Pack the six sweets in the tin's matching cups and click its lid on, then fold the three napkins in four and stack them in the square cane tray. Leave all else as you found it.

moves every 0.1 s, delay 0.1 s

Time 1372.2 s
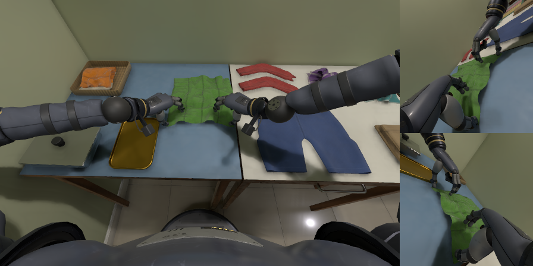C557 R522621349478595522433469567061t514508624i524584625m507584626r490540566l479539559e603527302 L474621349522595522432531433061t514492624i524416625m506416625r490460566l478461560e377561288 E500557

Rt503496500 L500503499
R500503499
Rt503497500
Lt503504501
R500502499499499500500 L501502500
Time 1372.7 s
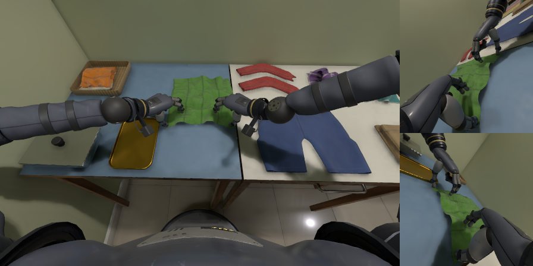C557 R522621348478595522433469567061t515508624i524584625m507584626r490540566l479539559e603527302 L474621348522595521432531433061t515492624i524416625m506416625r490460566l478461560e377561287 E500557

R500500499 L500501500500500501500t503503501
R500497500498497500500t502498500 L500499500499500501500t503503500
R501493501497495500500t500499500 L500495500498500501500
R501490502497494500500t499502500 L500491500498500502500t500501499
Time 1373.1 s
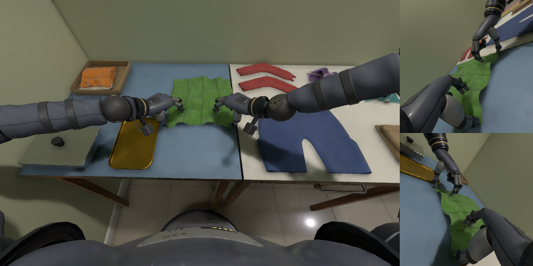C557 R523619348478596518429472565063t517506624i524584625m507584626r490540566l479539559e604525301 L474620348521596520432528433064t518495625i524416625m506416625r490460566l478461560e378559288 E500557

R500489501496494499500t498503500 L500490500498500503500t498497499
R500491500497495499500 L500492500498500502500t498496500
R501494500498496499500 L500495500t498497500
R501497501498498500500t499501500 L500498500499500501500
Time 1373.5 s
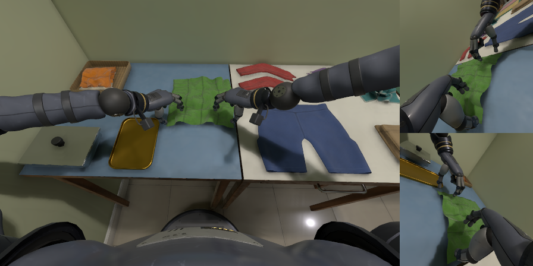C557 R523616348478597512424476560060t516509624i524584625m507584626r490540566l479539559e604522299 L474617348518597517431525432061t516492624i524416625m506416625r490460566l478461560e378556289 E500557

L500499500
R500500500500500500500
hold
Rt500504500i500496500m500495500 Lt500496500i500504500m500504500
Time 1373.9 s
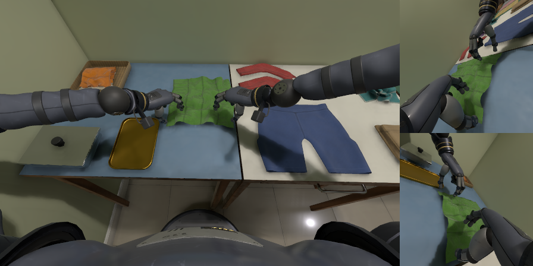C557 R523615348478597511424476560060t515509624i524584625m507584626r490540566l479539559e604522299 L474616348517597516431524432060t515491624i524416625m506416625r490460566l478461560e378555290 E500557

R500499500499498499500t500510500i500495500 Lt500490500i500505500m500505500
R500499500498496498500t500505500i500495500m500495500 L500500500499500501500t500490500i500505500m500505500
R500499500497494498500t500504500i500495500m500494500 L501501500t500496500i500505500m500505500
R500499501496492497500t500503500i500495500 L501501500498500502500t500497500i500505500m500505500
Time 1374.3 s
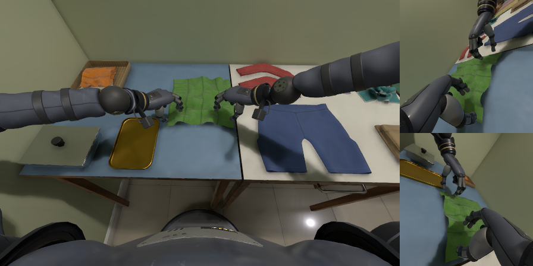C557 R523615348480598507420479556048t515516624i524578625m507578626r490540566l479539559e604522300 L474617348516597516431523432046t515482624i524422625m506421625r490460566l478461560e379555290 E500557

R500498501495491496500i500499500m500498499e500505502 L501501500498500503500i500502500m500502500
R500498501495491496500t501512498i500495499m500495498r500500498l500500499 L500501500498500502500t500489498i499505499m500505498r500500498l500500498
R501499501495491496500t500502500i500499500m500498500r500499500l500500501 L500502499498500502500t500498500i500502500m500502500r500500499l501500500
R500499501495491496500t500508499i500495500m500495500r500500498l501500499e502513503 L500501499498500502500t500493498i500505499m500505499r500500498l501500498
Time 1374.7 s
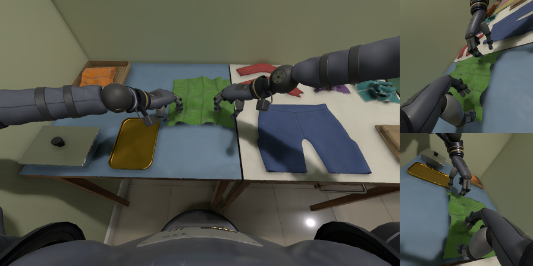C557 R523614348485599497412489546035t516524624i524574625m507573624r490540565l478539559e604525301 L474617348513598512430518431034t515476624i523427625m506427624r490460565l479461559e380553292 E500557

R499499501495491496500t499495501i500501501m500502501r500500501l501500501 L501501499498500502500t500505501i501499501m500499501r500500501l500500501
R500500500495493497500e500513504 L501501500498500503500
R500500500497498497500l500500501 L501501500498500503500l500500501
R501502499500503497500t500498500e497495501 L501501499497500502500
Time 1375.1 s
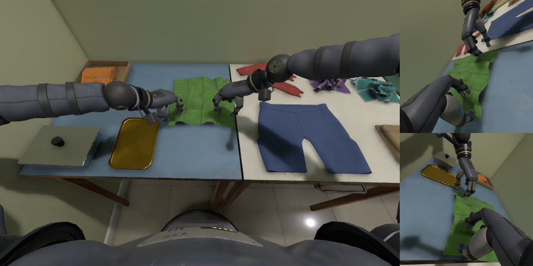C557 R523614348492599489408496538040t515520625i524574626m507574625r490540566l479539560e603529302 L474618347509599509429513430039t515480624i524426626m506426625r490460566l478461559e381552294 E500557

R501502498502507497500e498492499 L500501499498500502500
R500504497502509497500 L500501499498500502500
R500504498502510498500e489481501 L501501499498500502500
R501504498502510498500e486478501 L500501500498500502500e504494505
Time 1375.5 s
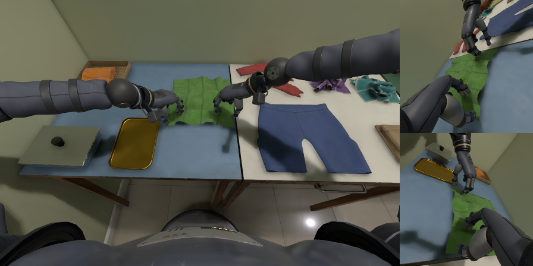C557 R524616347494600493413499549040t515519624i524574626m507575625r490540566l479539560e601523302 L474618347506600506429508430040t515481625i524426626m506426625r490460566l479461559e383551295 E500557

R501504498502509498500e483478502 L500502500498500502500
R501503498502507498500e486483502
R501502498502506498500e492491501 L500501499499500501500
R500503497501506498500e498498500 L501501499498500502500
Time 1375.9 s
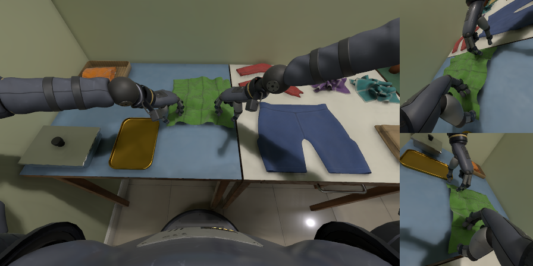C557 R524618346497600496420500560040t515519624i524574626m507575625r490540566l479539560e596516303 L474619347503600503429505430040t515481625i524426626m506426625r490460566l479461559e384549297 E500557

R500503498501507499500
R500503499502507499500 L501500500499500501500
R501503499502507498500 L500500500499500502500
R502502499502507498500e518523497 L500501500498500502500
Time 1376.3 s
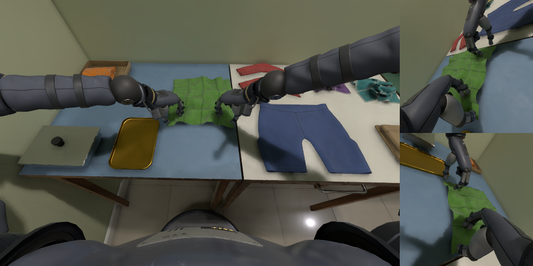C557 R524619346499600499426500567040t515519624i524574626m507575625r490540566l479539560e600522302 L474619346501600501429502430040t515481625i524426626m506426625r490460566l479461559e385548298 E500557

R501501500501505499500
R500501500501503500500e509513498
Re505510499
hold
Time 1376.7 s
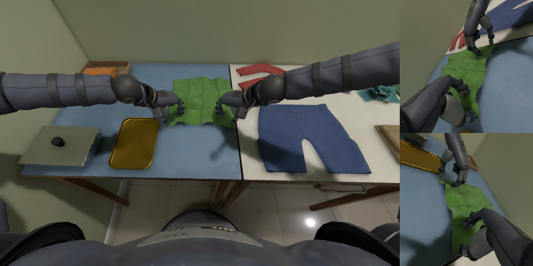C557 R525619346500600500429500571040t515519624i524574626m507575625r490540566l479539560e604528301 L474620346500600500429500430040t515481625i524426626m506426625r490460566l479461559e386548298 E500557

hold
R500501499e501504500 L500501500
R500502499e502507500 L500502500
R500504499e503509500 L500504501
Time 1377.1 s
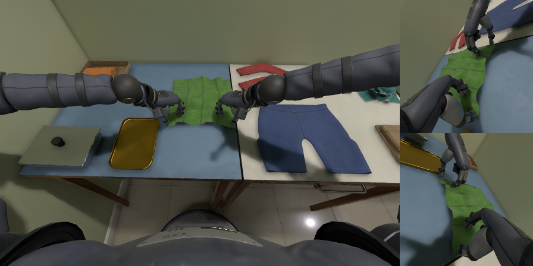C557 R525620345500600500429500571040t515519624i524574626m507575625r490540566l479539560e605529301 L474620346500600500429500430040t515481625i524426626m506426625r490460566l479461559e386548298 E500557

R500505499e504512500 L500505502
R500507499e504513500 L500507501
R500507499e503513500 L500507500
R500507499e503512500 L500507500
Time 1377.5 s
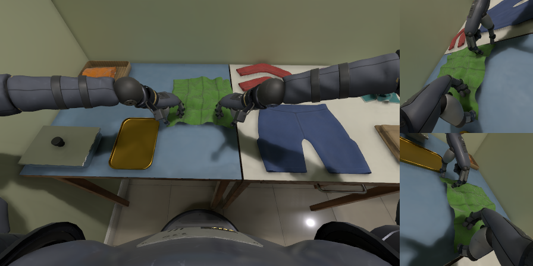C557 R525623345500600500429500571040t515519624i524574626m507575625r490540566l479539560e607535301 L474623347500600500429500430040t515481625i524426626m506426625r490460566l479461559e386550299 E500557

R499505500e503510500 L500505500
R500503500e501507500 L500503500
R500502500e500503500 L500502500
R500503500e499502501
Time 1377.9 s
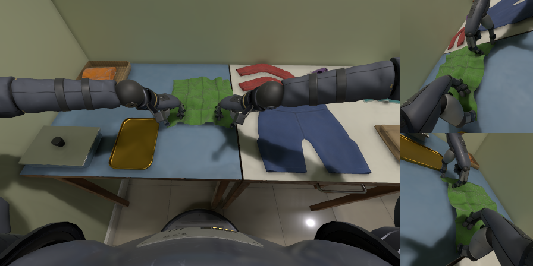C557 R524624345500600500429499571041t514519624i524575626m507575625r490540566l479539560e607537302 L474624347501600500429501430040t515481625i524426626m506426625r490460566l479461559e387551299 E500557

Rt501500500e499502501 Li499500500
Li499500499
Ri500500499 L499502500
hold
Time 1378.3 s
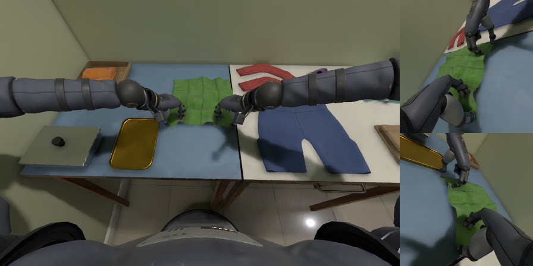C557 R524624345500600500429500571041t515519624i524574625m507575625r490540566l479539560e607538302 L474624347500600500429500430040t515481624i523426625m506426625r490460566l479461559e387551299 E500557

hold
Rt501501500
Rt501504500i500497501m500496500 Lt500496500i501502501m500504500
Rt501505500m500495500 Lt500495500i501503501m500505500
Ri500496500m500495500 Li500504500
Rt500504500i500494500m500495500 Lt500495500i500506500m500505500
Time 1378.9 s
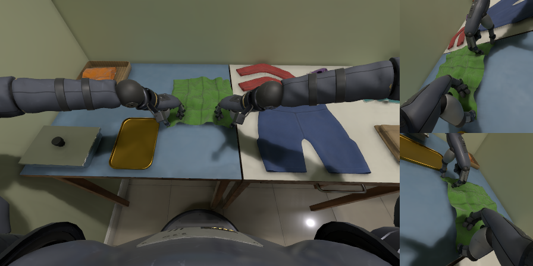C557 R524624345500600500429500571036t515521624i524572626m507571625r490540566l479539560e607538302 L474624347500600500429500430034t515478625i524428626m506430625r490460566l479461559e387551299 E500557

Rt500504500m500495500 Lt500495500i500506500m500505500
Ri500495500m500495500 Li500505500m500505500
Rt500504500i500495500m500495500 Lt500495500i500506500m500505500
Rt500505500i500494500m500495500 Lt500495500i500506500m500505500
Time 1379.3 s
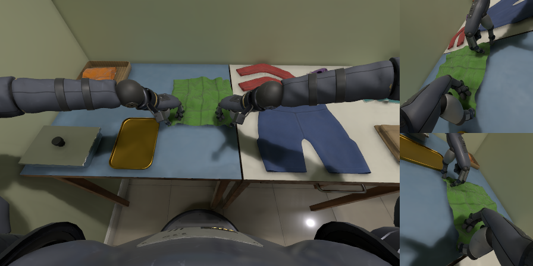C557 R524624345500600500429500571027t515523624i524565625m507564625r490540566l479539560e607538302 L474624347500600500429500430024t515474625i524435626m506436625r490460566l479461559e387551299 E500557

Ri500495500m500495500 Lt500494500i500506500m500505500
Rt500505500i500494500m500495500 Lt500494500i500507500m500505500
R501503500t500505500i500493500m500495500 Lt500494500i499507500m500505500
Rt500505500i500493499m500495500 L499503500t500494500i499508499m500505500
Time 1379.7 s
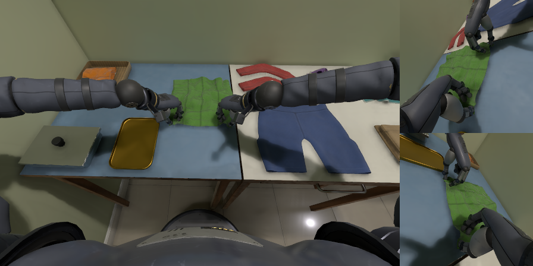C557 R524624345499600500429499571018t515528624i524561626m507559625r490540566l479539560e607538302 L474624347501600500429501430013t515468625i525439626m506441625r490460566l479461559e387551299 E500557

Rt500505500i499492499m500495500 Lt500494500i499509499m500505500
Rt500505500i499497499m500494500 Lt500494500i499504499m500505500
Rt500505500m500494500 Lt500494500m500505500
Rt500505500m500494500 Lt500494500m500505500
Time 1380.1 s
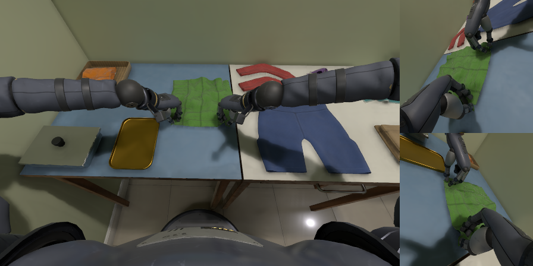C557 R524624346499600501429499571007t515534625i524559627m507553626r490540566l479539560e607538302 L474624347501600501429501430002t515462625i524442627m506447626r490460566l479461559e387551299 E500557

Rt500505500m500495500 Lt500492499m500506499
Rt500506499
Rt500507500m499498499 Lt500493498i500504499m500504498
Lt501485495i499508498m499508496r500500498l500500498
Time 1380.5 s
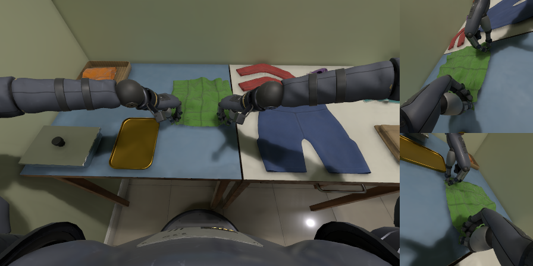C557 R524624346499600501429499571002t515536625i524557626m507549626r490540566l479539560e607538302 L474624347501600501429501430000t515460626i523444626m506448627r490460566l479461559e387551299 E500557

Rt501508498i500496499m499495498 Lt502478491i498511496m499511494r500500497
Rt502515494i499492497m499490495r500500498l500500498 Lt502477490m499512493l501500497
Rt502521490i498489496m499487493r500500497l501500497 Li498509496r500500497
Rt502522490m498487493 Lr500500497l501499497
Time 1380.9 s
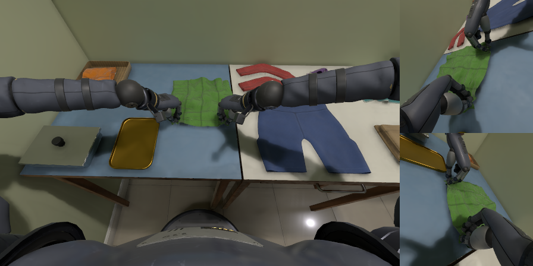C557 R524624345499600501429499571000t516539625i523552624m506549626r490540565l479539559e607538302 L474624347501600500429501430000t516453624i524448625m506452625r490460563l479461557e387551299 E500557

Rt502521491r500500497l501501497
Rr500500497 Lr500500497l500500498
Rl500500498 Ll500500498
Rm497489494r500500497l500500498 Lr500499497l500500498
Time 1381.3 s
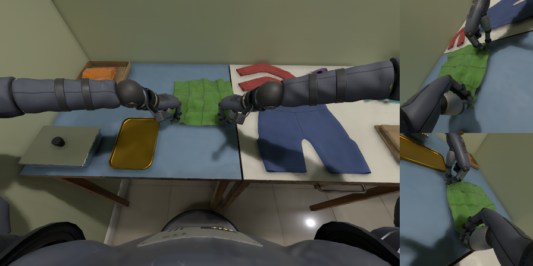C557 R524624346500600501429499571000t517540624i524552624m508548626r490540561l479540555e607538302 L474624347501600500429501430000t516453623i524448625m507452625r490460560l479460554e386551299 E500557

Rl500500498 Ll500499498
Rr500501497l500501498
Rl500501498 Lr499499498l500499499
Rr500501498l500501498 Ll500499499
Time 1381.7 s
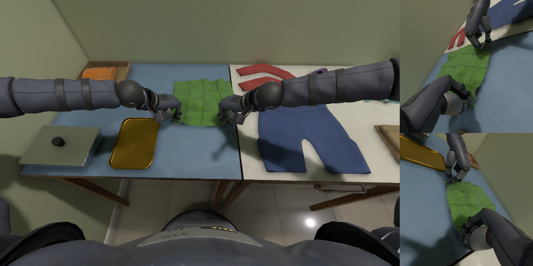C557 R524624345500600501429499571000t516540624i523552624m504547625r490541558l478541552e607538302 L474624347501600500429501430000t516453623i524448625m507452625r490459557l478459552e387551299 E500557

Rr500501498
R501500500l500501499 L500500500r500498499
R501497500r499501499 L500496500500500500500
R500490500501500501500r499502499 L500490499501500499500
R499484499502500502500 L499484499502500498500
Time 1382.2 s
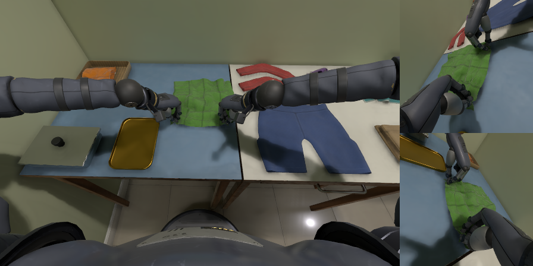C557 R524622345499600501429499571000t516540624i523552624m504547625r490542556l478542551e608537300 L474622347501600501429501430000t516453623i524448625m507452625r490457556l478458551e386550298 E500557

R500480499502500502500 L499480499503500498500
R500479499502500502500 L500479499502500498500
R500483500502500502500 L500483499502500498500
R499488500502500502500 L500487499
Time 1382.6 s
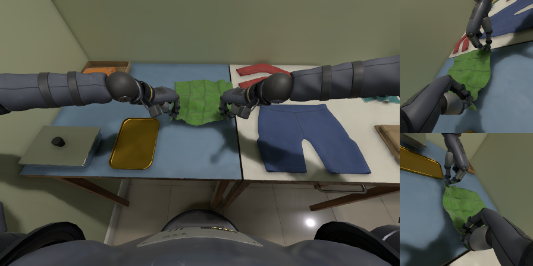C557 R524614345496600504430494571000t516540624i523552624m504547625r490543556l478542551e611534297 L474614347504600504429506430000t516453623i524448625m507452625r490457556l478458551e383547296 E500557

R499494500
R500498500
L500500500
Lt500488495i498507497m499505497
Lr500500501
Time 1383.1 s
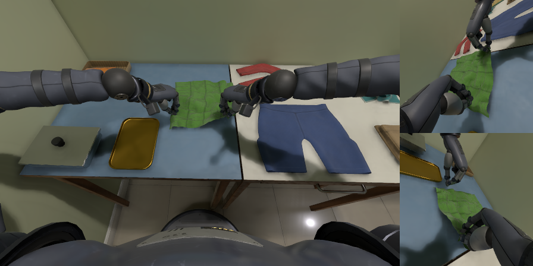C557 R524612345495600505430493571000t516540624i523552624m504547625r490543556l478542551e611533297 L474612347505600505429507430000t516453623i524447625m506451625r490457556l478458551e383547295 E500557

L500500500l500500501
Lt500491496i498506497m499505497r500500499l500499499
Lt500499499i499502499m499501499r500499498l500499498
Lt500501499i499501500m499500500r499500500l501500500
Rt501521491 Lr500501502l501501502
Rt502527487i497489495m500487492 L500501500t500504500i500498500m500496501r500502503l501502503
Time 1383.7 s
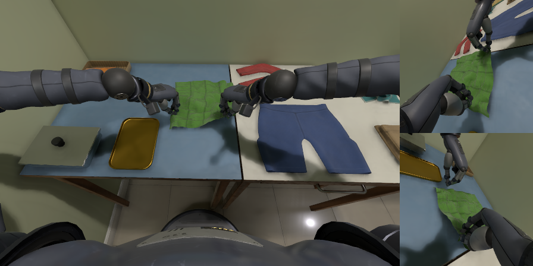C557 R524612345495600505430493571000t516540624i523552624m504547625r490543556l478542551e611533297 L474612347505600505429507430000t516454623i524446626m505451625r490457556l478458551e383547295 E500557

R500501500t502528487 L501502500t500514501i501489501m500486501r500503504
R499502500 L502503499t500524502i501485501m500478502r500501504l501502505
R498503500 L502504499499500500500t500524501i500481500m500483500r500501504l500501504
R498505500 L502505498499500501500m501486500
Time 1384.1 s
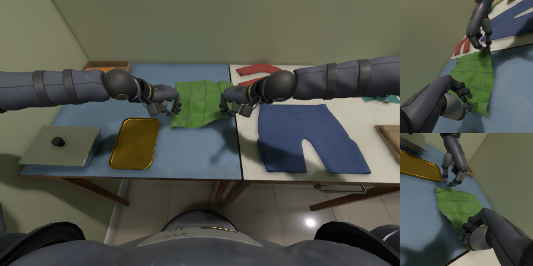C557 R524613345495600505430493571000t517541624i523552624m506547625r490543556l478542551e611534297 L474613346505600504429506430021t516471624i525435626m505434626r490459560l479460555e383547296 E500557

R498506500499500499500 L503507498499500502500t499507499i499493499r500500502l500500502
R498505500 L504507498t499502500m501496500r500500502
R497505500 L504507498498500501500t499500500r500500502l500500502
R497505500 L503507498498500501500r500500502
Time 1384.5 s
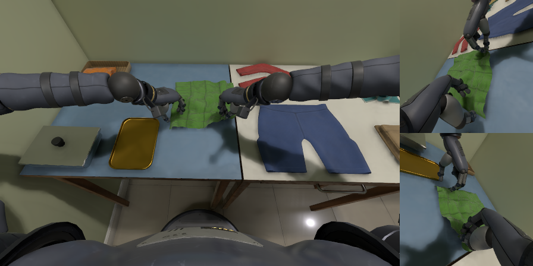C557 R523615345496600504430494571000t517541624i523553624m506546625r490543556l478542551e610535299 L476616346503600503429504430041t515482624i524425625m506425626r490460563l478461558e385548298 E500557

R498506500 L503506498499500501500i500501500r500500502l500500502
R498505500 L503506497499500501500r500500502l501500501
R498504500 L503505498499500501500
L502503499
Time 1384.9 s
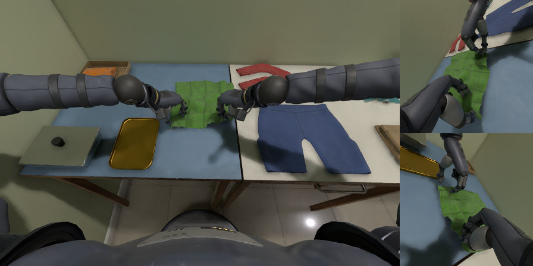C557 R522617345496600504430494571000t517541624i523553624m506546625r490543556l478542551e609537300 L477619344501600500429501430041t515481624i524426625m506425626r490460566l479461560e387550299 E500557

R500502500 L501502499500500501500
hold
hold
hold
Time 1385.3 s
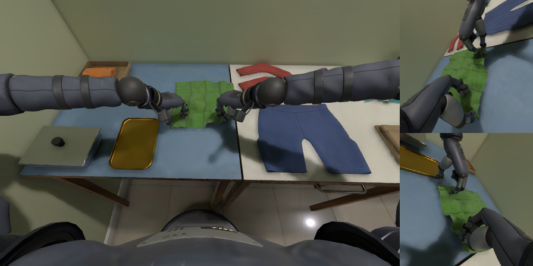C557 R522618345496600504430494571000t517541624i523553624m506546625r490543556l478542551e609537300 L477620344500600500429500430040t515481624i524426625m506425626r490460566l479461560e387550300 E500557

L500500500
L500502500e501498501
L500504500
R500500499499500499500 L501505500
L501507500
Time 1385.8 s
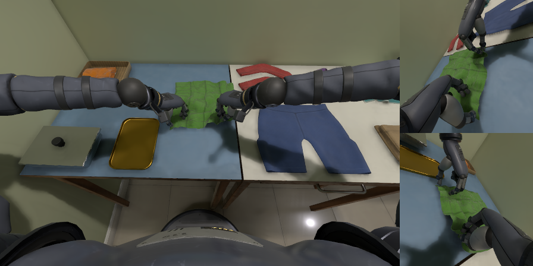C557 R522618345496600503430495571000t517541624i523553624m506546625r490543556l478542551e609537300 L477621344500600500429500430040t515481624i524426625m506425626r490460566l479461560e388550300 E500557

R500500500500500500500 L500507500
R500500500 L500507500
L500506500
hold
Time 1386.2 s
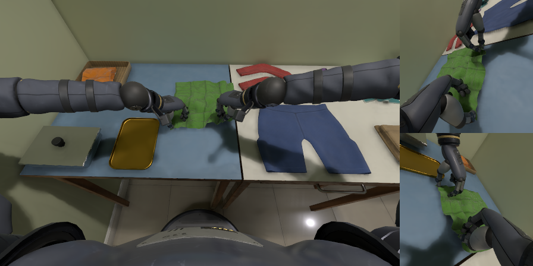C557 R522618345496600503430495571000t517541624i523553624m506546625r490543556l478542551e609537300 L478624344500600500429500430040t515481624i524426625m506426625r490460566l479461560e388552300 E500557

L499502500
hold
Li500499500
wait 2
Lt500496500i500505500m500505500
hold
Lt500496500i500505500m500505500
Lt500496500i500505500m500505500
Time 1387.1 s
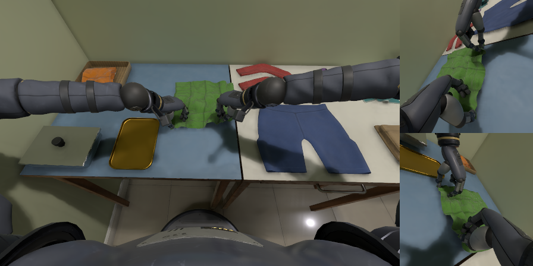C557 R522618345496600503430495571000t517541624i523553624m506546625r490543556l478542551e609537300 L478624345500600501429501430034t515478624i524430625m506430625r490460566l479461560e388552300 E500557

Li500505500m500505500
Lt500496500i500505500m500505500
Lt500496500i500505500m500505500
L500502499t500496500i500505500m500505500
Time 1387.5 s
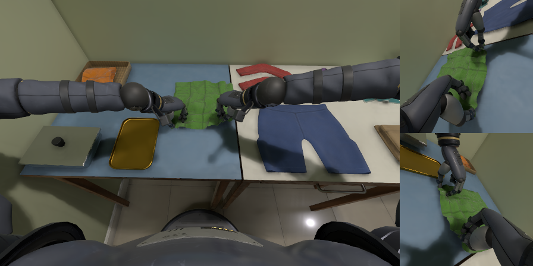C557 R522618345496600503430495571000t517541624i523553624m506546625r490543556l478542551e609537300 L478624345500600500429500430025t515475624i524435625m506435625r490460566l479461560e388552300 E500557

Lt500496500i500505500m500505500
Lt500496500i500506500m500505500
Lt500496500i500506500m500505500
Lt500495500i500506500m500506500
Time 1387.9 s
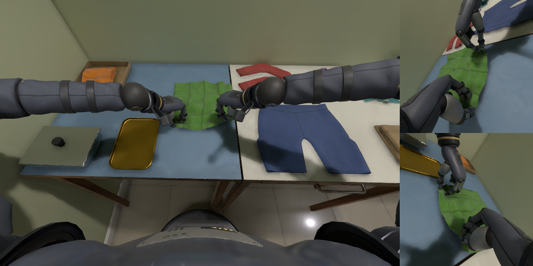C557 R522618345496600503430495571000t517541624i523553624m506546625r490543556l478542551e609537300 L478624344500600500429500430015t515471624i524441626m506441626r490460566l479461560e388552300 E500557

Lt500495500i499506500m500506500
Lt500495500i499506500m500506500
Lt500495500i500506499m500506499
Lt500494500i500507499m500506500
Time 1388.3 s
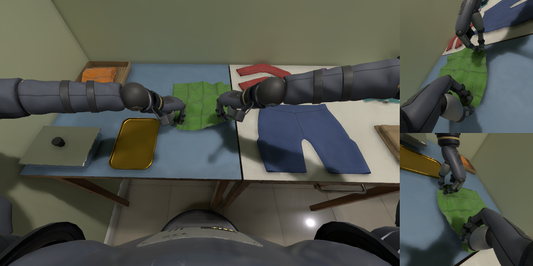C557 R522618345496600503430495571000t517541624i523553624m506546625r490543556l478542551e609537300 L478624344500600500429501430004t515467625i524448626m506447626r490460566l479461560e388552301 E500557

Lt500494500m500505500
Lt500493499
Lt500492499
L499503500t500491498i499503499m499504498
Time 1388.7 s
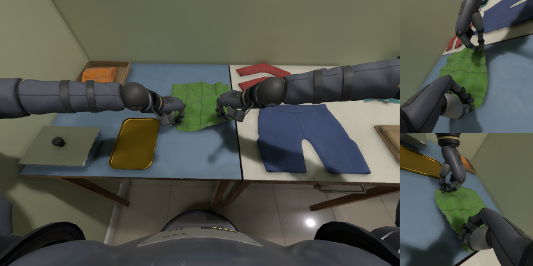C557 R522618345496600503430495571000t517541624i523553624m506546625r490543556l478542551e609537300 L478624344500600500429500430000t515464626i524452625m507452626r490460566l479461560e388552301 E500557

Lt501484495i497506498m499508496r500500497l500500498
Lt502476491i496510496m498511494
Lt502475490m498511493r500500497l501500497
Lr500500497
Lr500500497l501499498
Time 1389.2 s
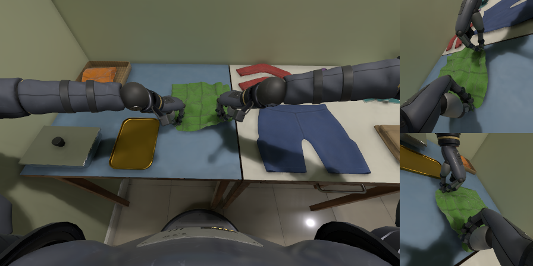C557 R522618345496600503430495571000t517541624i523553624m506546625r490543556l478542551e609537300 L478624344500600500429500430000t516463625i524452625m508452626r490460562l479461556e388552301 E500557

Lr500500497l500500498
Lm497511494r500500497l500500498
Ll500500498
Lr500499497l500499498
Ll500499498
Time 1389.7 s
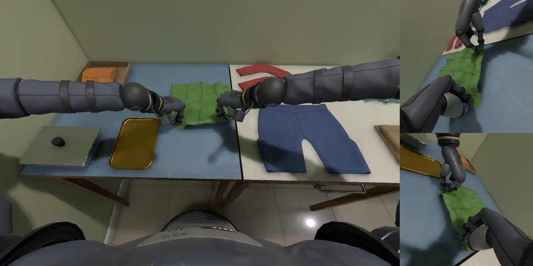C557 R522618345496600503430495571000t517541624i523553624m506546625r490543556l478542551e609537300 L478624344500600500429500430000t515459624i523455624m502454625r490460559l479460553e388552301 E500557

Lt502481492l500499498
Lr499499499
Ll500499499
Lr500499499
Lr500499499
R500499500 L499500500
R500497500 L499498501r500499499
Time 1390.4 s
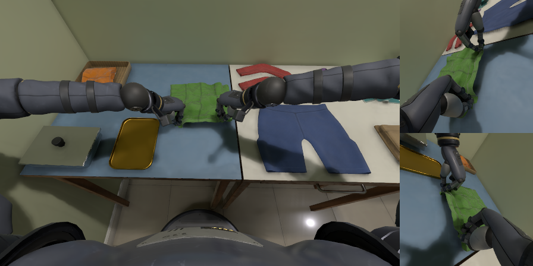C557 R522618345496600503430495571000t517541624i523553624m506546625r490543556l478542551e609537300 L478624344500600500429500430000t515458624i523454624m502454625r490458556l478458551e388552300 E500557

R501494500501500500500 L499492501501500499500
R501491499501500501500 L498486500501500498500
R501489499501500501500 L498481499502500498500
R502487499501500501500e505491494 L498478499503500498500
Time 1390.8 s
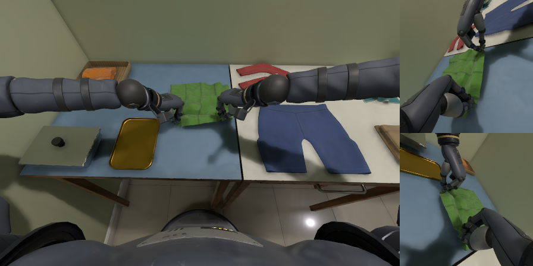C557 R522615345495600505430493571000t517541624i523553624m506546625r490543556l478542551e610536299 L477619344502600502429503430000t515458624i523454624m502454625r490457556l478458551e386550298 E500557

R503486499501500502500e505490493 L497478500503500497500
R502486498501500502500 L496478499502500497500
R501488498501500501500 L496481500502500497500
R502491499 L497486500502500498500e495493494
